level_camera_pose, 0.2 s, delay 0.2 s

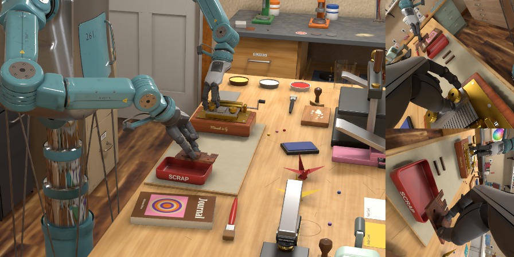R 17 648 1497, 54 82 -20, 27 6 96, 8, tips 16 30 124, 16 62 126, 7 45 63. L 74 663 1896, -1 100 0, 24 0 97, 4, tips 1 -34 125, 31 -61 126, 7 -45 69. Base. Camera 755, 1 36 93, 100 -2 0
R504662624554582480527506596008t500500500i500500500m500500500 L518666724499600500524500597004t500500500i500500500m500500500 B500500500

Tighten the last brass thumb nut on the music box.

R504662624554582480527506596000t501515496i502484495 L518666724500600500524500597017t517509499i483492499m500500499
